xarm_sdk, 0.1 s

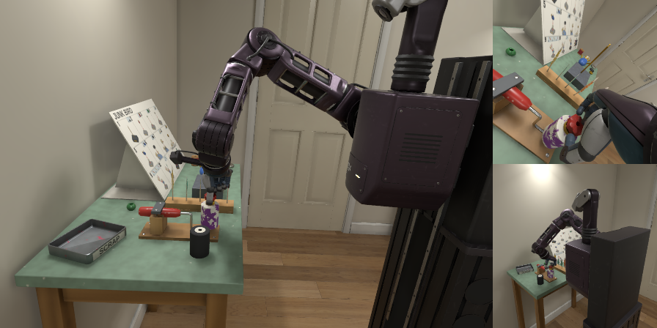R 439 -41 95, 0 1 -100, 7 -100 -1, 22, tips 13 16 90, 13 63 91, 6 37 62, -8 34 55, -18 32 50. Base. Camera 338 602 400, 3 -95 -30, -100 -5 7
arm.set_servo_cartesian([439.1, -41.4, 94.8, -179.7, -0.2, 3.9])
arm.set_gripper_position(228)
arm.move_thumb(13.0, 15.7, 90.1)
arm.move_index(13.5, 63.2, 91.3)
arm.move_middle(5.6, 36.7, 62.0)
arm.move_ring(-8.4, 34.2, 55.2)
arm.move_little(-18.0, 32.3, 50.2)
base.move(0.0, 0.0, 0.0)

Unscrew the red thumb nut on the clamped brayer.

arm.set_servo_cartesian([438.7, -40.8, 95.0, -179.7, -0.3, -1.2])
arm.set_gripper_position(235)
arm.move_thumb(12.7, 15.0, 90.5)
arm.move_index(13.4, 63.1, 91.3)
arm.move_middle(5.6, 36.7, 62.1)
arm.move_little(-17.6, 32.4, 49.5)
